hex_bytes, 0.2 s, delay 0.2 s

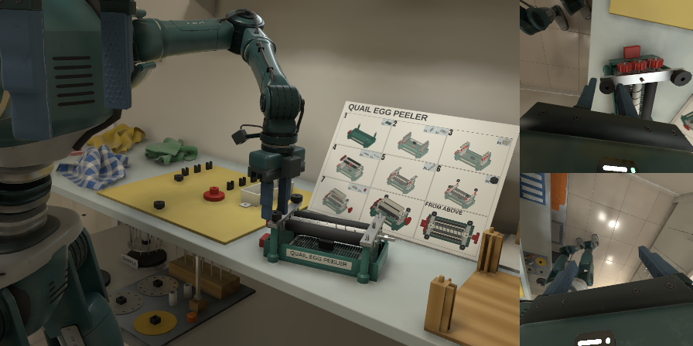R -123 61 358, 0 100 0, -16 0 -99, 110. L 43 347 920, 0 100 0, 68 0 73, 35. Base. Camera 1304, 1 28 96, 100 -4 0

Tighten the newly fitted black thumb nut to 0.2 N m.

8008008008008008000007FD8028038027FD2B6AE3800800800
